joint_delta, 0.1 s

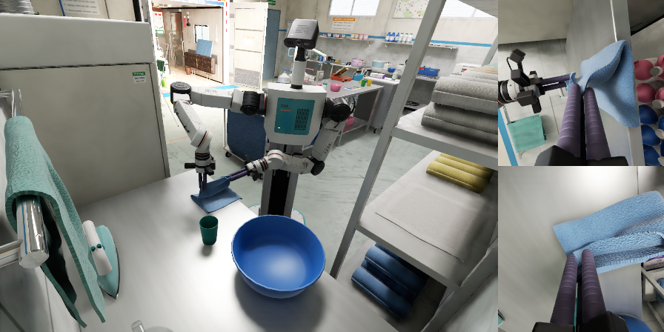R joints 136 80 33 119 63 91 116, 481 -415 932, 1 -1 -100, -95 30 -1, 10. L joints -6 -6 129 117 -149 -57 89, 393 -297 935, 39 -87 -30, -25 22 -94, 9. Torso joints 768. Camera 1373 -169 1591, -86 -4 -51, -8 100 6

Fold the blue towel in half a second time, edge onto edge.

R478478506493515470520495 L472488525497503506545491
